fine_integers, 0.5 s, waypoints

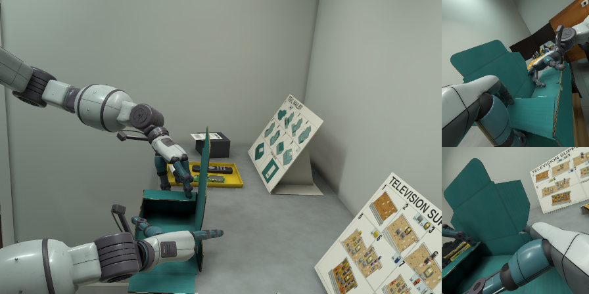R 657 -114 847, 18 84 -51, 98 -16 8, 119, tips 83 -34 131, 42 168 130, 6 60 148. L 692 79 900, 17 -31 -94, -45 82 -35, 47, tips 20 -14 153, 21 -109 154, 9 -54 93. Base. Camera 460 -1101 1439, 27 91 -31, 96 -26 8
65670,-11429,84703,-17252,-15451,-10605,11900,8306,-3362,13056,4173,16826,12976,632,5995,14810,69226,7947,89951,-7470,29101,-5271,4672,2001,-1430,15333,2065,-10860,15395,865,-5423,9258,0,0,0

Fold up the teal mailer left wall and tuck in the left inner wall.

65878,-11185,82616,-17304,-15840,-10833,11871,6295,-3417,13897,3991,16687,13195,465,7323,15546,69727,7899,88993,-6816,29571,-4606,0,2405,-5811,14413,2534,-6917,14910,867,-5381,8601,5,-9,3
